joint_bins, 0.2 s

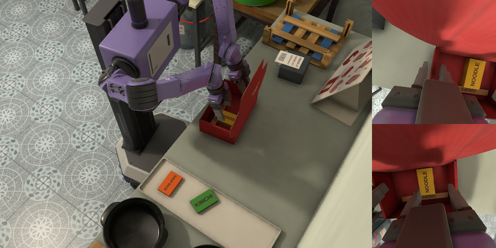R joints 132 27 53 121 -63 -68 101, 445 -72 117, 29 0 -96, 3 -100 1, 70. L joints 149 3 27 124 -73 -27 99, 471 105 78, 41 -1 -91, -2 -100 0, 32. Torso joints 687. Base. Camera 778 -924 1387, -29 48 -83, 89 45 -6

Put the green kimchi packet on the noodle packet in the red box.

133 167 120 143 124 119 92 202 128 128 128 128 127 128 128 86 128 128 128 128
